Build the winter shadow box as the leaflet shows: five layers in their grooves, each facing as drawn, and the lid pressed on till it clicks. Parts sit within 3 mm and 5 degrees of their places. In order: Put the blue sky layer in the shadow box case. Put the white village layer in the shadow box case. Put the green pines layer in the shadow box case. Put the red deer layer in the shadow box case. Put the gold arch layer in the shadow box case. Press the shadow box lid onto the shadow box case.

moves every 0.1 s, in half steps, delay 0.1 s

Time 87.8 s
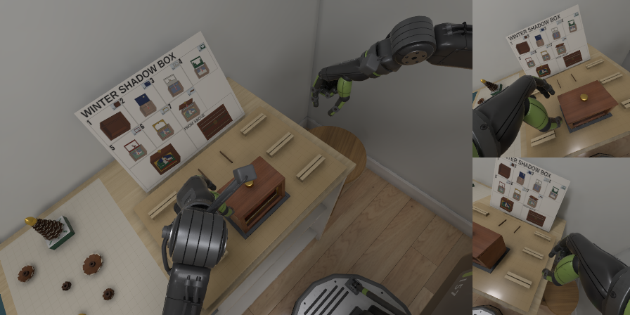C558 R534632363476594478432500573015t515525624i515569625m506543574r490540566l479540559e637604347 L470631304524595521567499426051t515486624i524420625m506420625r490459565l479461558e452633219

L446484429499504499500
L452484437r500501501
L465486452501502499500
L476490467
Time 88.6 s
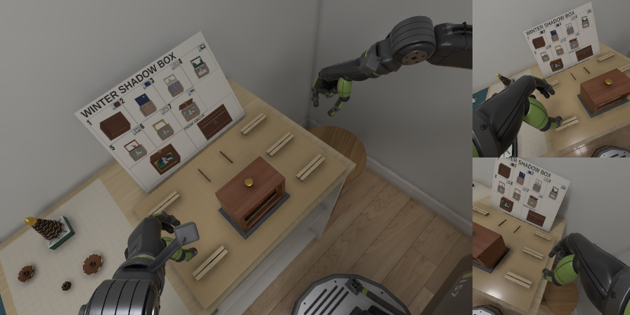C558 R534632363476594478432500573015t515525624i515569625m506543574r490540566l479540559e637604347 L455626285526594521565499424051t515486625i524420625m506420625r490460566l478461559e449629197

hold
hold
hold
hold
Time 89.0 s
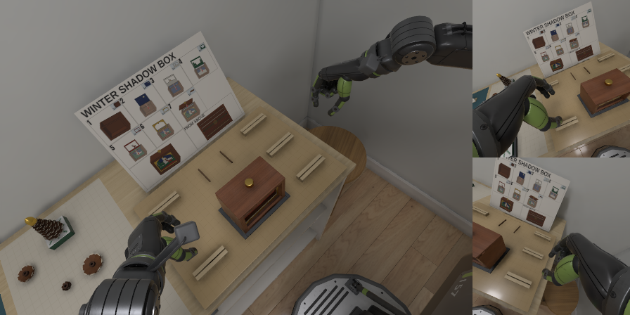C558 R534632363476594478432500573015t515525624i515569625m506543574r490540566l479540559e637604347 L455626285526594521565499424051t515486625i524420625m506420625r490460566l478461559e449629197

hold
L500498497
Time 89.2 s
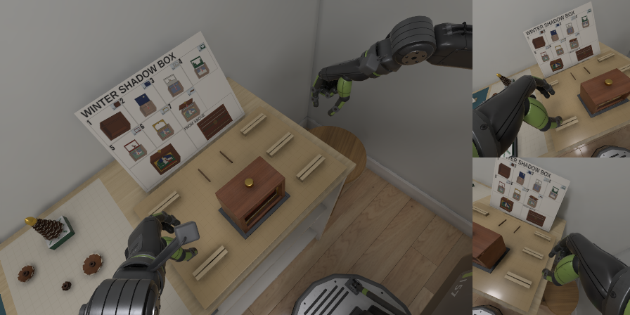C558 R534632363476594478432500573015t515525624i515569625m506543574r490540566l479540559e637604347 L455626285526594521565499424051t515486625i524420625m506420625r490460566l478461559e449629197

done
